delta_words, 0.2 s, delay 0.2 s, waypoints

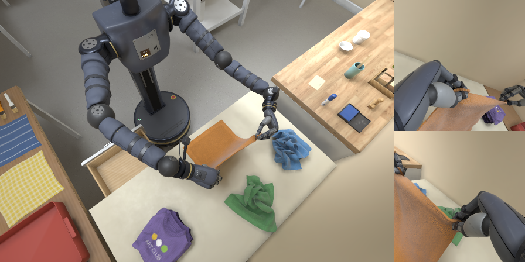R 92 771 139, 43 89 17, 85 -33 -42, 0, tips 15 40 126, 22 54 127, 3 49 125, -13 47 122, -28 49 109. L 290 774 300, -74 17 -65, -66 0 75, 0, tips 18 -40 125, 22 -52 126, 3 -46 124, -13 -47 121, -27 -49 109. Base. Camera 1839, 2 92 38, 100 -2 0

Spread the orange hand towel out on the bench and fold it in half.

R down 30 away 10 tipaway 0t505541478i496474488m501490495r500500500l500500500 L down 30 away 10 tipaway 1t502462480i496524489m502507496r500500500l500500500 B499500500
